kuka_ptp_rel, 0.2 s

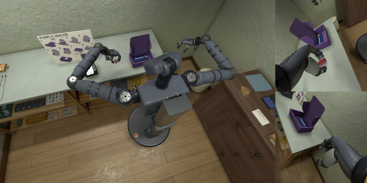R joints 106 102 -91 118 109 -60 -20, 421 -396 972, 14 10 -99, 81 56 17, 37, tips 15 21 124, 21 73 126, 4 73 125, -13 73 121, -28 75 109. L joints 105 59 -101 103 121 -61 -40, 501 198 937, 0 0 -100, -22 98 0, 32, tips 16 -22 124, 24 -70 125, 7 -70 125, -10 -43 56, -22 -41 51. Torso joints 581. Base. Camera -246 264 1810, 41 -16 -90, -32 -95 2

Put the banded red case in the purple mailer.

R: PTP_REL {A1 -0.02, A2 0.03, A3 -0.05, A4 0.01, A5 0.00, A6 0.05, A7 -0.05}
R: GRIP(36.6)
L: PTP_REL {A1 -1.41, A2 -5.57, A3 1.19, A4 1.32, A5 -1.29, A6 1.79, A7 2.78}
L: GRIP(17.4)
L: SET_thumb({thumb_x -1.2, thumb_y 0.1, thumb_z 0.1})
